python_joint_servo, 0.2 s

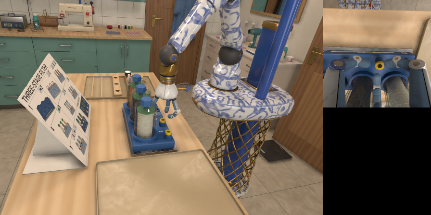R joints -39 30 -16 113 15 40 -48, 431 192 84, -3 2 -100, 49 87 0, 34, tips 0 -25 132, 21 13 133, -22 12 133. Torso joints 592. Base. Camera 694 920 552, -28 -83 -49, -96 27 9
arm.servo_j([-0.680, 0.521, -0.275, 1.975, 0.269, 0.701, -0.836])
arm.gripper.move(0.034)
arm.move_thumb(0.000, -0.025, 0.132)
arm.move_index(0.021, 0.013, 0.133)
arm.move_middle(-0.022, 0.012, 0.133)
torso.move(0.592)
base.move(0.000, 0.000, 0.000)

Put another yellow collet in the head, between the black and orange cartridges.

arm.servo_j([-0.646, 0.442, -0.291, 2.112, 0.263, 0.647, -0.854])
arm.move_index(0.022, 0.013, 0.133)
